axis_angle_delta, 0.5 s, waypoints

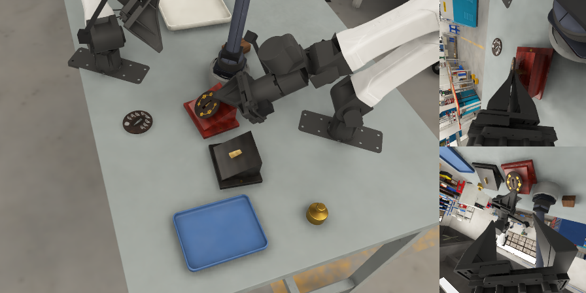R 134 -133 982, -4 81 -59, -81 -37 -46, 75. L 121 4 871, 28 -74 -62, -40 50 -77, 4. Camera 732 135 1524, -58 -11 -80, -29 95 9

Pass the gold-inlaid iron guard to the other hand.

right rotation: 0.16 0.98 -0.10 0.1
left position: -0.2 0.5 0.3; rotation: -0.97 -0.13 -0.21 1.1; gripper: 0.0
